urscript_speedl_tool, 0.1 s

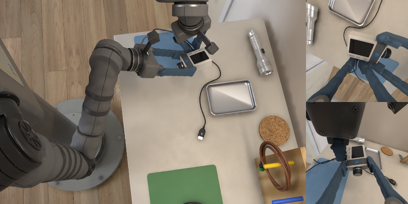R 100 821 355, 86 48 16, 36 -35 -86, 59. L 124 835 415, 15 99 4, -90 15 -41, 9. Camera 1743, 0 96 27, 100 0 0

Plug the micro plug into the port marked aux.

speedl(in_tool([0.000, 0.000, 0.000, 0.00, 0.00, 0.00]), a=5) # right
rq_move(154) # right
speedl(in_tool([-0.004, -0.002, 0.000, 0.00, 0.00, 0.00]), a=5) # left
rq_move(206) # left
